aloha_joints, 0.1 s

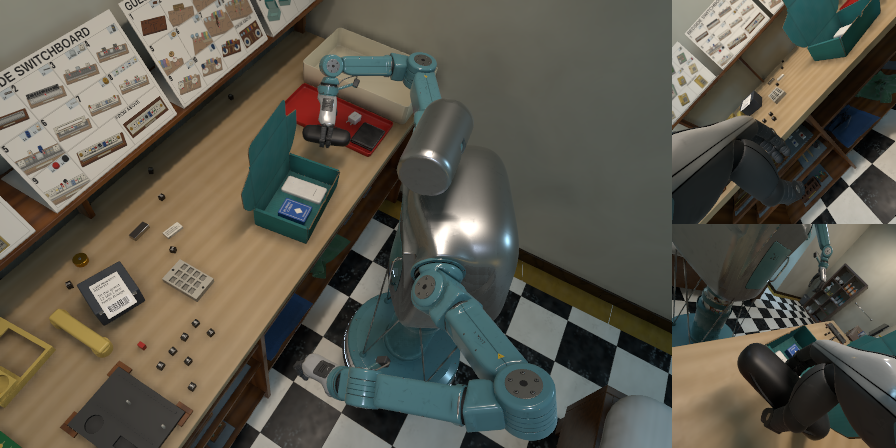R joints -7 90 22 104 126 -82 -76, 389 -399 927, 0 -1 -100, 4 100 -1, 54, tips 16 15 124, 21 84 125, 4 84 125. L joints 51 129 -57 136 126 -29 -33, 335 396 938, 0 0 -100, -87 50 0, 40, tips 15 -19 124, 21 -74 125, 4 -74 125. Torso joints 215. Base. Camera 354 730 2017, -2 -58 -81, -99 -8 8
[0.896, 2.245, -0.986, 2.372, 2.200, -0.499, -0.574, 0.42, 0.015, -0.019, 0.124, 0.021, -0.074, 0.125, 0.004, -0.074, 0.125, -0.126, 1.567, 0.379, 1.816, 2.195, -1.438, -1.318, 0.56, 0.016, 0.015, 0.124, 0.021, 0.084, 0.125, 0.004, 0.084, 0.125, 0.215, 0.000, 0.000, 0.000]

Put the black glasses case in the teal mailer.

[0.894, 2.242, -0.988, 2.372, 2.199, -0.497, -0.575, 0.42, 0.015, -0.020, 0.124, 0.021, -0.074, 0.125, 0.004, -0.075, 0.125, -0.313, 1.812, 0.387, 1.865, 2.378, -1.184, -1.397, 0.40, 0.015, 0.030, 0.122, 0.020, 0.067, 0.123, 0.004, 0.075, 0.123, 0.215, 0.000, 0.000, 0.000]
